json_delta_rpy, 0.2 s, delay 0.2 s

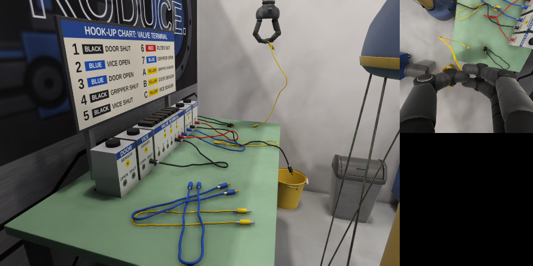R 301 -707 1298, 0 -1 -100, 98 -21 0, 0, tips 0 -5 156, 15 1 158, -15 1 158. Base. Camera 673 596 1287, -3 -94 -33, -100 3 0

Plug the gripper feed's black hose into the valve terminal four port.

{"arm": {"position": {"x": 1.9, "y": 13.4, "z": -36.6}}}
